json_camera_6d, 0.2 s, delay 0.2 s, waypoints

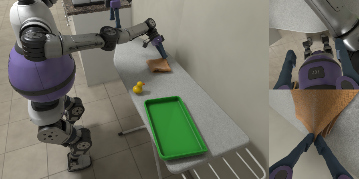R 183 -203 1168, 48 87 8, -10 -4 99, 3. L -105 -368 1039, 0 74 68, 36 63 -69, 100. Camera 1563, 0 -74 -68
{"right": {"position": [0.183, -0.203, 1.168], "rotation": [-0.871, 0.486, -0.069, -0.101, -0.040, 0.994], "gripper": 0.003}, "left": {"position": [-0.105, -0.368, 1.039], "rotation": [0.934, -0.241, 0.265, 0.358, 0.631, -0.688], "gripper": 0.100}}

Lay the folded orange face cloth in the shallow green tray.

{"right": {"position": [0.184, -0.202, 1.169], "rotation": [-0.871, 0.486, -0.069, -0.101, -0.040, 0.994], "gripper": 0.000}, "left": {"position": [-0.106, -0.368, 1.039], "rotation": [0.933, -0.242, 0.265, 0.359, 0.631, -0.688], "gripper": 0.100}}
